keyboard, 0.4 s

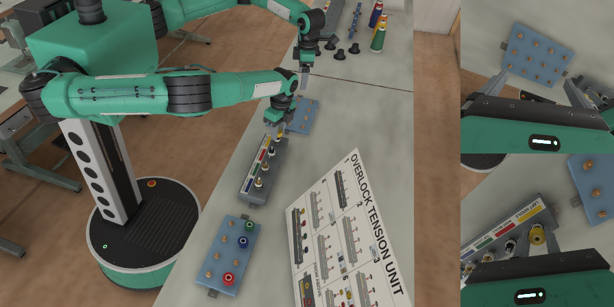R 148 774 880, 0 100 0, 69 0 73, 28. L 252 679 1083, -1 100 0, -10 0 -99, 110. Base. Camera 848, -1 70 71, 100 2 0

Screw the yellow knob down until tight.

R> z15
